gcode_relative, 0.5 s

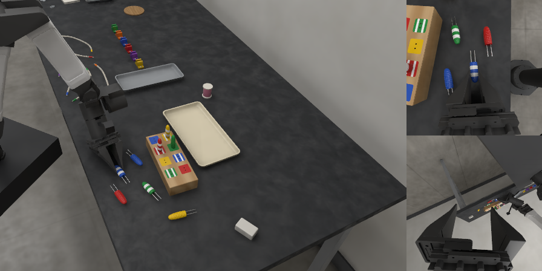R 251 -87 129, 21 69 -69, -57 66 49, 75. L 341 443 16, 49 -29 -82, -52 -86 0, 17. Camera 750 -98 780, -22 69 -69, 92 38 8

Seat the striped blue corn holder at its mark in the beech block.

T2 G91 G1 X4.1 Y2.9 Z17.5 A4.5 B-0.3 C-3.6 S13.0
